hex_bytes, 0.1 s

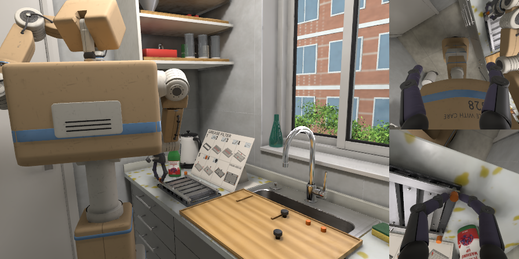R -210 503 1368, 0 100 0, -75 0 66, 19, tips 0 -18 145, 0 18 146. L -414 48 1151, 0 100 0, 98 0 20, 126, tips 0 75 146, 0 -74 147. Base. Camera 552, -1 17 99, 100 4 0

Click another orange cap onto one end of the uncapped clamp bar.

800800800800800800CD7800800800800800800800800800800800800000800800800800800800800800800
